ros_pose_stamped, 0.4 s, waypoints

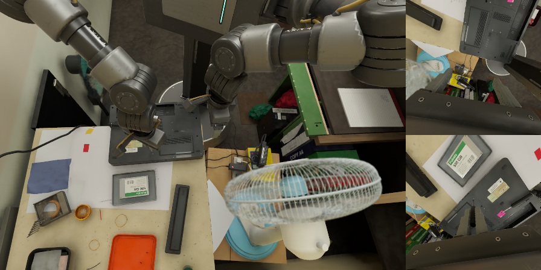R 496 -16 858, 0 0 -100, -14 -99 0, 10. L 372 149 928, 0 0 -100, -91 -42 0, 92. Base. Camera 681 157 1529, -38 -3 -92, -32 94 10
right_pose: {position: {x: 0.4965, y: -0.0159, z: 0.8578}, orientation: {x: 0.998, y: -0.069, z: 0.001, w: 0.000}}
right_gripper: {position: 0.0100}
left_pose: {position: {x: 0.3724, y: 0.1494, z: 0.9279}, orientation: {x: -0.844, y: 0.537, z: 0.000, w: 0.000}}
left_gripper: {position: 0.0919}
base: {forward: 0.0000, left: 0.0000, turn_left: 0.000}

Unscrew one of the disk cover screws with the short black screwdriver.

right_pose: {position: {x: 0.4967, y: -0.0169, z: 0.8516}, orientation: {x: 1.000, y: 0.015, z: 0.000, w: 0.000}}
right_gripper: {position: 0.0000}
left_pose: {position: {x: 0.3734, y: 0.1493, z: 0.9273}, orientation: {x: -0.844, y: 0.537, z: 0.001, w: 0.000}}
base: {forward: 0.0002, left: 0.0000, turn_left: 0.000}
